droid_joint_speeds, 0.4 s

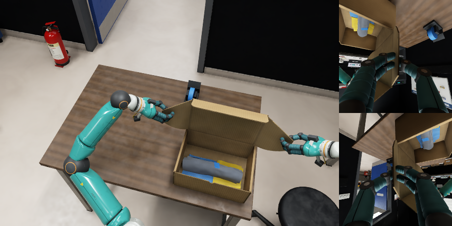R joints 151 95 -74 85 -49 79 66, 561 -253 281, 42 66 -63, -85 53 -2, 0, tips 0 -8 145, 12 7 146, -12 8 146. L joints 149 91 -72 87 -51 77 70, 566 216 279, 41 -66 -63, 86 51 2, 0, tips 0 8 145, 12 -7 146, -12 -8 146. Torso joints 251. Base. Camera -82 41 1184, 58 15 -80, 27 -96 1

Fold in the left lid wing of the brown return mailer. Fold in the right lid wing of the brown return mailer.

[0.10, 0.10, 0.01, 0.35, -0.23, -0.10, 0.55, 1.00, 0.000, 0.000, 0.000, 0.000, 0.000, 0.000, 0.000, 0.000, 0.000, 0.10, 0.09, -0.01, 0.35, -0.23, -0.12, 0.56, 1.00, 0.000, 0.000, 0.000, 0.000, 0.000, 0.000, 0.000, 0.000, 0.000, 0.000, 0.000, 0.000, 0.000]
